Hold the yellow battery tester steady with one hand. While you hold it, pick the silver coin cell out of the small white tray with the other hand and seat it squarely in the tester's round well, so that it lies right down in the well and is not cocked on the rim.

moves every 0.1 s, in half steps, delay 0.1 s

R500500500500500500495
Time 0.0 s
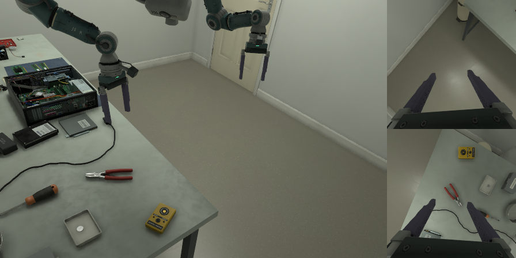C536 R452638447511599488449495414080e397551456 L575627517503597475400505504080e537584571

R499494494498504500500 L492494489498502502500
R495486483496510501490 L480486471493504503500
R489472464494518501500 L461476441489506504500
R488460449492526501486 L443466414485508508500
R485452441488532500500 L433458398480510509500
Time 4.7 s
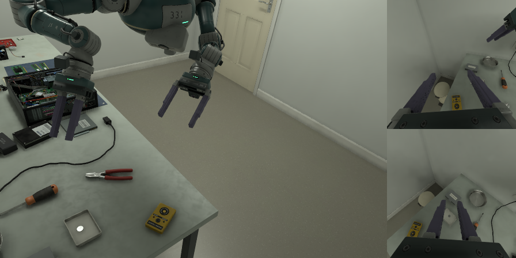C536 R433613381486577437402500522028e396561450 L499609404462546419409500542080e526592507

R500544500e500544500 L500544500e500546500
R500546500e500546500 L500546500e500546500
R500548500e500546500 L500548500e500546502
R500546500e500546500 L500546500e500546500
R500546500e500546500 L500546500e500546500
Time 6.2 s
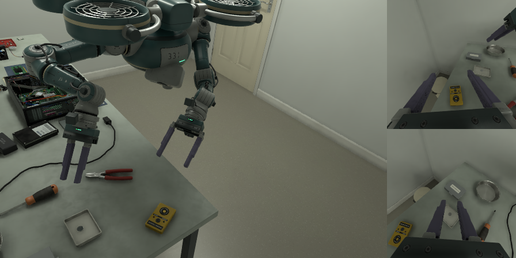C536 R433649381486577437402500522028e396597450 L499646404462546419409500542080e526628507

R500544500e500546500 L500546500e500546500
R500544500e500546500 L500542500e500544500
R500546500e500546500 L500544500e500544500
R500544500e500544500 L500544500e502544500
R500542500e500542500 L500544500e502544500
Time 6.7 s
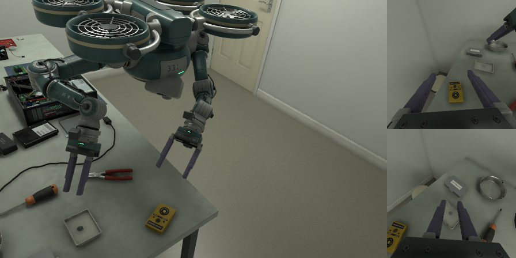C536 R433661381486577437402500522028e396609450 L499657404462546419409500542080e526640507

R500544500e500544500 L500544500e500546500
R500548500e500548500 L500548500e498548502
R500548500e500548500 L500548500e500546502
R500544500e500544500 L500544500e500544500
R500540500e500542500 L500540500e502542500
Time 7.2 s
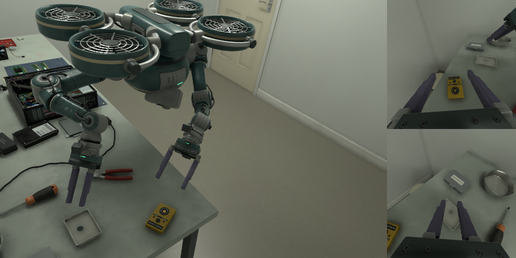C536 R433673381486577437402500522028e396621450 L499669404462546419409500542080e526652507

R500536500e500540500 L500536500e500542500
R500530500e500538500 L500530500e502540498
R500524500e500530500 L500524500e502530498
R500518500e500520500 L500518500e500520500
R500512500e500510500 L500510500
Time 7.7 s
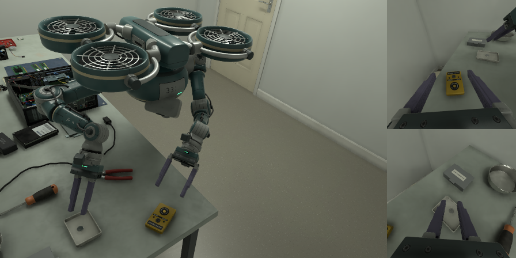C536 R433681381486576437402500522028e396631450 L499678404462546419409500542080e526662507

Re500504500
hold
hold
hold
R500504500 L500504500
R500514500e500514500 L500514500e500516500
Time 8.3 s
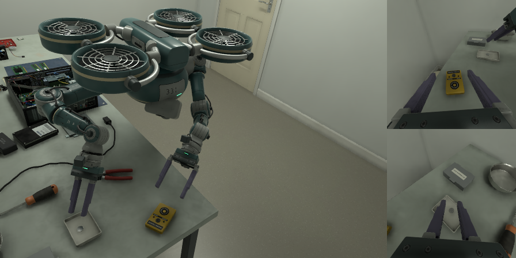C536 R433683381486577437402500522028e396632450 L499679404462546419409500542080e526663507

R500532500e500532500 L500532500e500534500
R500546502e500546502 L500546500e500546500
R500552502e500548502 L500552500e500548502
R500552500e500548500 L500550500e500546502
R500542498e500544500 L500544500e500544500
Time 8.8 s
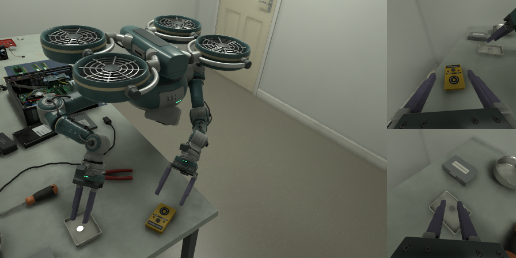C536 R433693381486577437402500522028e396640450 L499689404462546419409500542080e526671507

R500528500e500534500 L500530500e502534498
hold
hold
hold
hold
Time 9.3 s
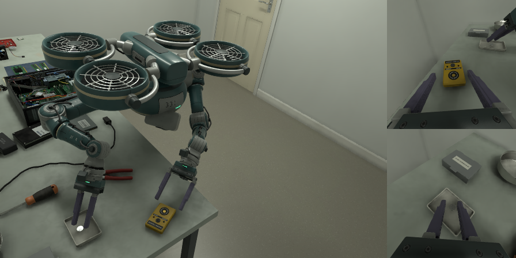C536 R433697381486576437402500522028e396647451 L499694404462546419409500542080e526678507

hold
L498506500
L494512497
L492522499500500502500
L492528499e504504503
L496528499e508502503
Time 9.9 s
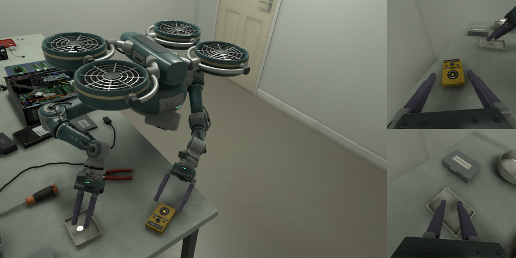C536 R433698381486577437402500522028e396647451 L498697404462545419409500542080e525678507

L502522498
L500516500
L500512500
hold
L500502500
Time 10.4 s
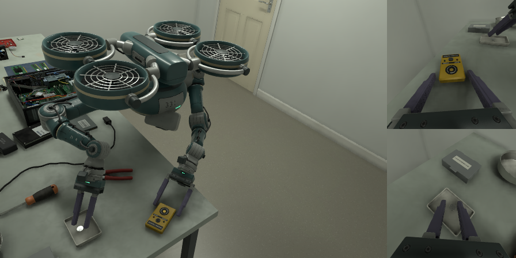C536 R433698381486577437402500522028e396647450 L498702404462545419409500542080e526679507

hold
L498500500500500500478
hold
hold
hold
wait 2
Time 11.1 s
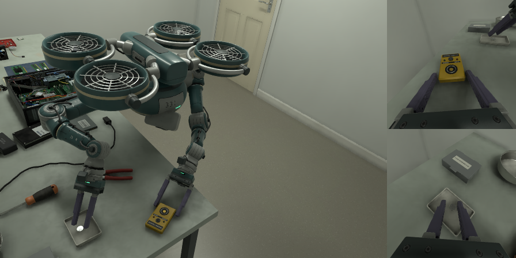C536 R433698381486577437402500522028e396647450 L498702404462545419409499542069e526679507

hold
hold
hold
L500500500500500500490
hold
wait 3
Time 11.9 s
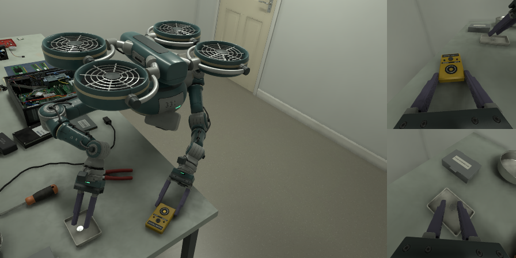C536 R433698381486577437402500522028e396647450 L498702404462545419409499542063e526679507

hold
R498504498
R494508497
R494512497
R496514499
R498516500
R498514500
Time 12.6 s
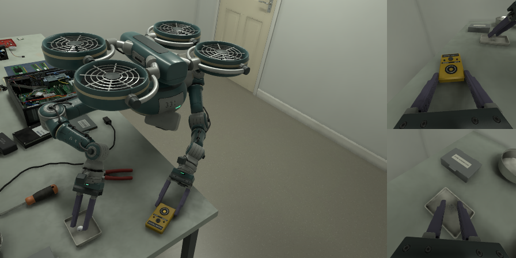C536 R432700381486577437402500522028e396647451 L498702404462545419409499542063e526679507

R500512500
R500508500
hold
hold
R500500500500500500495
R500498500
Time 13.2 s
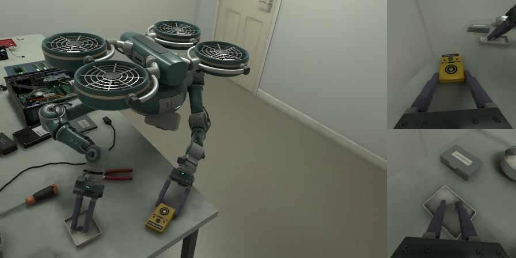C536 R432702381486576437402500522028e396648451 L498702404462545419409499542063e526679507

hold
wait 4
R500500500500500500494
hold
hold
hold
